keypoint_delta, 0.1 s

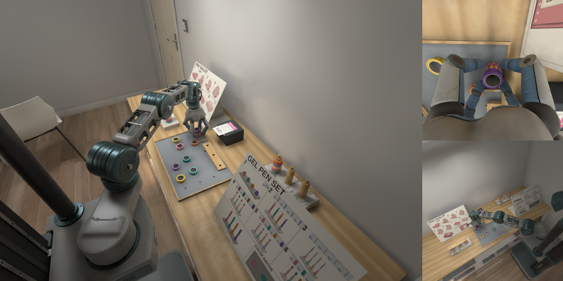R -117 717 960, 0 100 1, 95 0 -32, 54, tips 0 -36 157, 36 0 157, 0 37 157, -36 0 157. Base. Camera 757, -3 64 77, 100 5 0

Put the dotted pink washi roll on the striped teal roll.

R500509500496500502504500499t500500500i500500500m500501500r500500500 B500500500
